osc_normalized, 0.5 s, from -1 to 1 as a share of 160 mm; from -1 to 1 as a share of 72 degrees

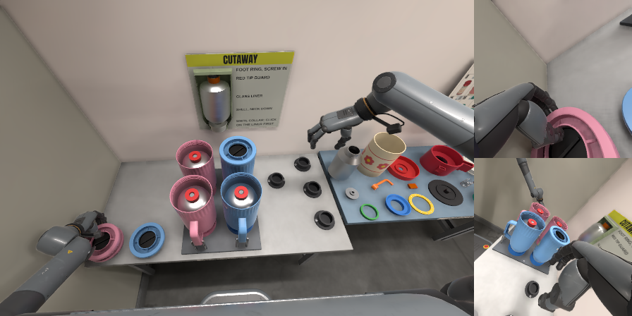R 544 -313 378, 0 0 -100, 20 98 0, 60, tips 17 8 124, 27 85 125, 6 85 125, -13 40 67. L 422 522 63, 0 0 -100, -96 -27 0, 31, tips 17 -23 123, 26 -70 125, 6 -70 125, -13 -40 66. Base. Camera 125 -4 869, 61 -3 -79, -5 -100 0

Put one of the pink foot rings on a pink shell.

[0.000, 0.000, 0.000, 0.000, 0.000, 0.000, -0.26, 0.000, 0.000, 0.000, 0.000, 0.000, 0.000, 0.000, 0.000, 0.000, 0.000, 0.000, 0.000, -0.001, -0.014, 0.152, 0.000, 0.007, 0.007, 0.69, 0.007, -0.034, -0.013, -0.006, 0.025, -0.003, 0.000, 0.031, -0.005, -0.001, -0.001, -0.024, 0.000, 0.000, 0.000]
